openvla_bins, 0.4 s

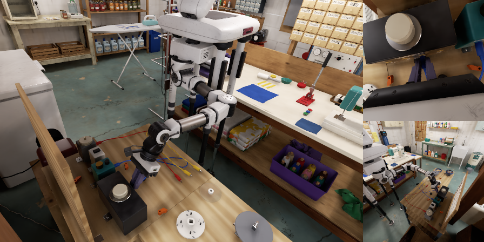R -176 236 771, -44 87 21, -67 -48 57, 13. Base. Camera 710, 9 -81 -58

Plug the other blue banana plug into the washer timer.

125 129 126 128 128 128 0 128 128 128
